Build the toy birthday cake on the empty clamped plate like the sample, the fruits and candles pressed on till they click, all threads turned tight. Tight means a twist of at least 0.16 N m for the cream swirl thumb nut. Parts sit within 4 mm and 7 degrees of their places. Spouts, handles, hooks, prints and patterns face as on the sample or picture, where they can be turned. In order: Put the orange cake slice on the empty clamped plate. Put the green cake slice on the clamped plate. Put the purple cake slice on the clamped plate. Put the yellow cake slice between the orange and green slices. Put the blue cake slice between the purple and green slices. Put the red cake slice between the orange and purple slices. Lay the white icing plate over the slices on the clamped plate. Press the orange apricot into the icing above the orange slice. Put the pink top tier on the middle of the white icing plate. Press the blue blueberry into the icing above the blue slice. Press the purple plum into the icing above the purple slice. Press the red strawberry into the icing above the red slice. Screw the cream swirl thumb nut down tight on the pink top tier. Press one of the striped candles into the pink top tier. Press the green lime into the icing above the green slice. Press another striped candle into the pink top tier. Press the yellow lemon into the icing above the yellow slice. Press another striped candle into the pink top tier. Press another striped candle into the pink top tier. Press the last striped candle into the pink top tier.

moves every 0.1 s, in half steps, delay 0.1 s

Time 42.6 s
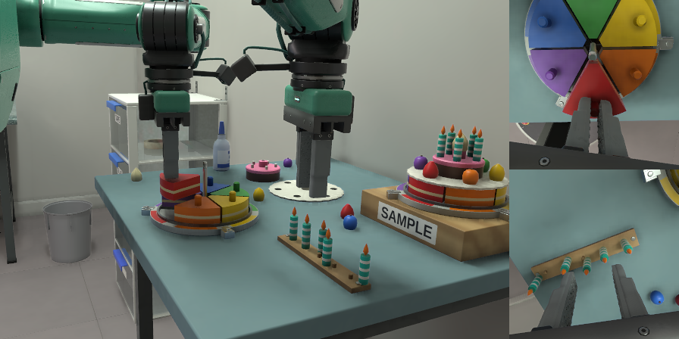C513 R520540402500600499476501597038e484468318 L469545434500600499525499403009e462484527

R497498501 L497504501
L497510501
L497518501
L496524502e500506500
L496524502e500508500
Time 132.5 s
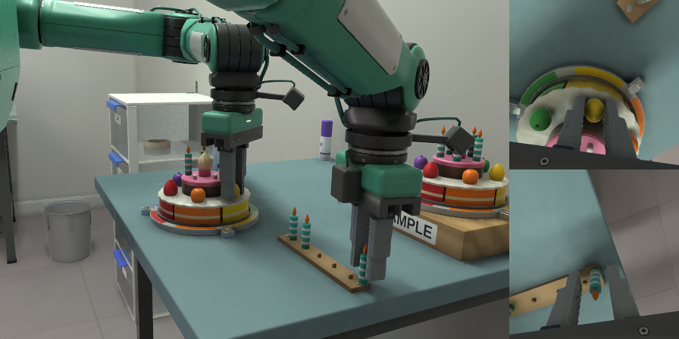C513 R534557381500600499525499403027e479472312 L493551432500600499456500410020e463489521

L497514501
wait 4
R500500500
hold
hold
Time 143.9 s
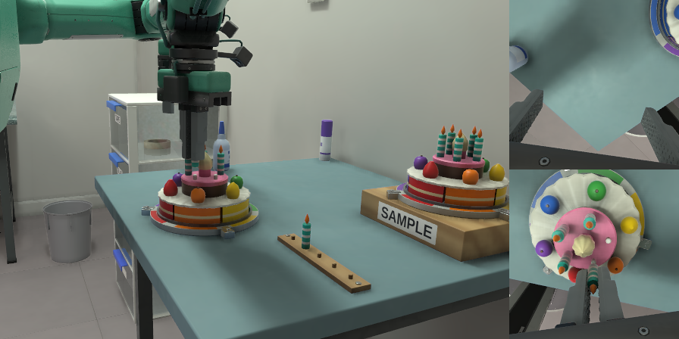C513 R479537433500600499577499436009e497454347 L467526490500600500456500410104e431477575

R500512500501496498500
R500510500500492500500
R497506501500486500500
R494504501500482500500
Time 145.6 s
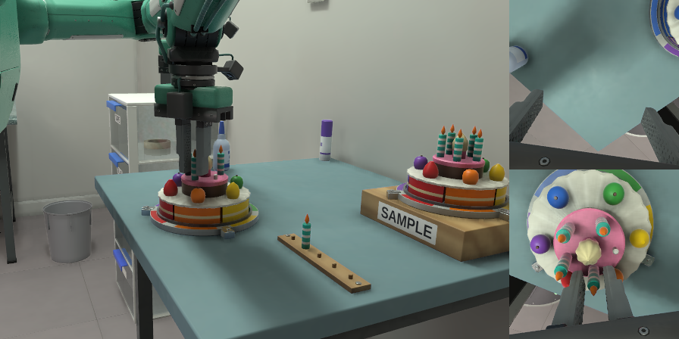C513 R479542433501600500589499453020e498457348 L468526490500600500456500410104e431477575

R498494499e498490503
R497482501e496486502
R497466501e493482496
R501446498
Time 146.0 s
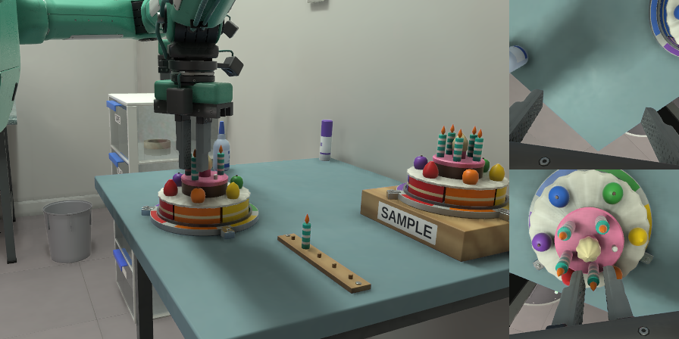C513 R479540433501600500588499453020e498456348 L467526490500600500456500410104e431477575

R506436494500504500500
R527448484500518500500
R551472468500532500500
R576500451499544502500
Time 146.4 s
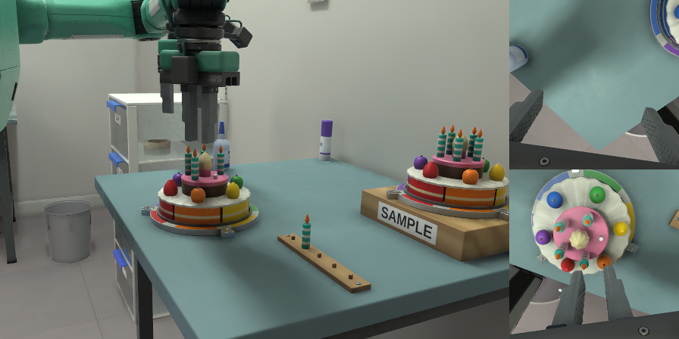C513 R483529431501600500584499446020e494451343 L467526490500600500456500410104e431477575

R589520440500552500507e477526443
R596534437500558500500e478526449
R595538439498558499500
R591540441498556499500
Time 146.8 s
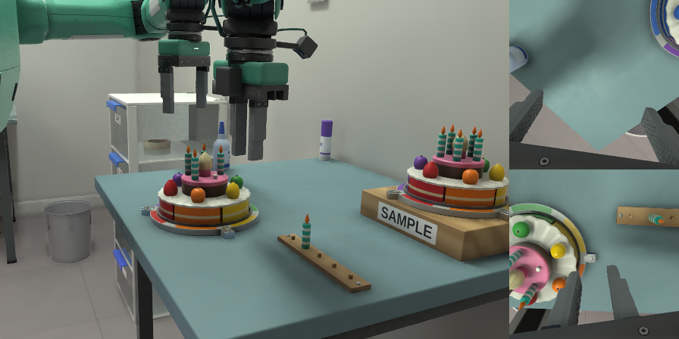C513 R502534419500600500558500418027e489456330 L467526490500600500456500410104e431477575

R586542445499552497500
R572540453499542497500
R552534466498532499500
R527524484500518500500
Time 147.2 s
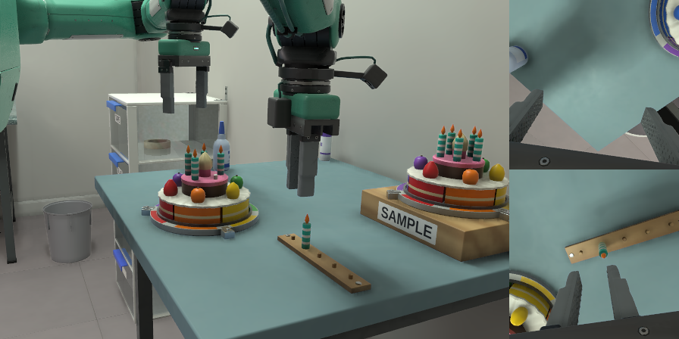C513 R518543407500600499527499404027e487462324 L468526490500600500456500410104e431477575

R508516495
R500508500
R497502501499500497500
hold
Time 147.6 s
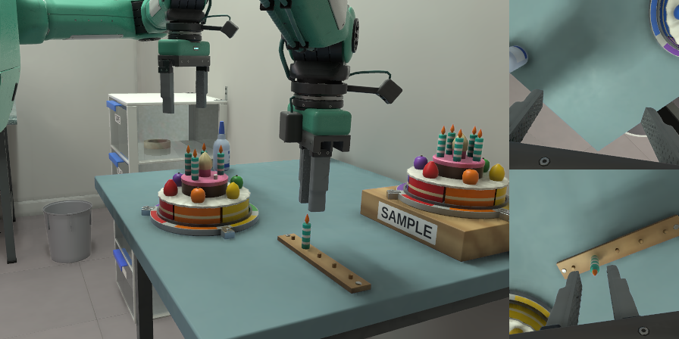C513 R521546406500600499522499402027e487464324 L467526490500600500456500410104e431477575

hold
R499510502e507498511
R497522501
R497532501
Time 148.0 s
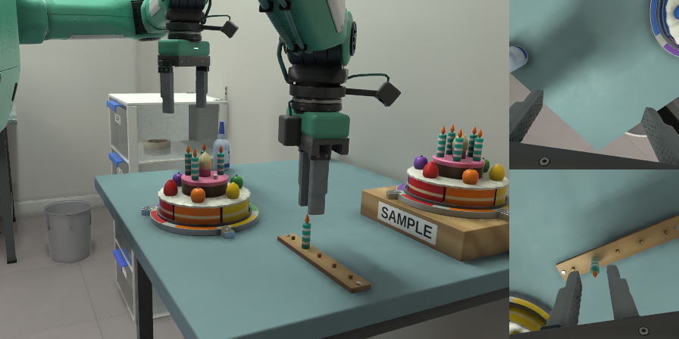C513 R521548406501600499522499402027e487464324 L467526490500600500456500410104e431477575

R497538501
R497536501
R497528501
R497518501
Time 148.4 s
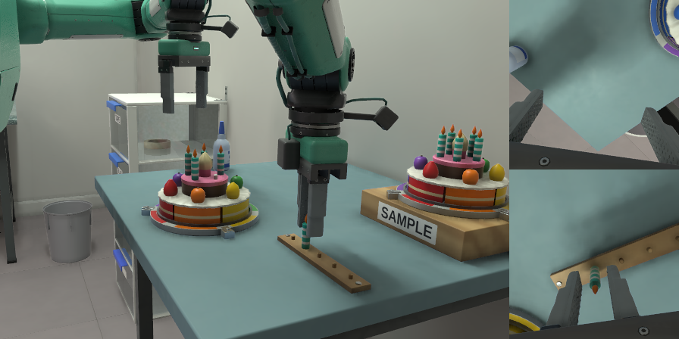C513 R521555406501600499522499402027e488467325 L468526490500600500456500410104e431477575

R499508502500500500473
hold
hold
R497498501
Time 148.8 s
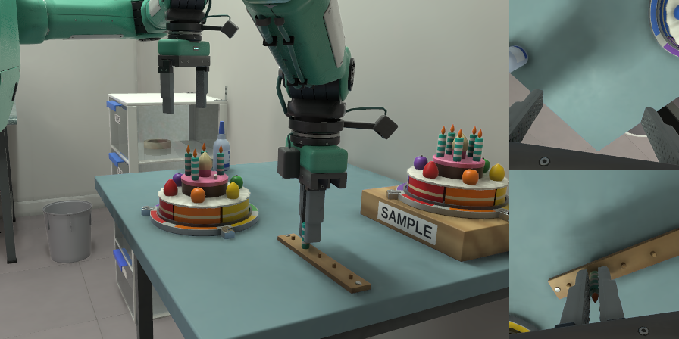C513 R521557406500600499522499402009e489468326 L467526490500600500456500410104e431477575

R496496500
R494482501500502500500
R489464507500506500500
R466448528500520500500e503474511
R443438549500536500500e509464527
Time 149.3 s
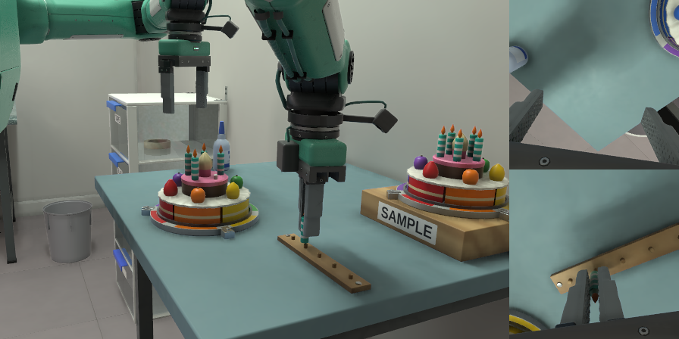C513 R520554407500600499520499402009e488467325 L468526490500600500456500410104e431477575

R423436567500550500500e515460540
R410438576500558500500e519456552
R406442578499560502500
R410448576499558502500
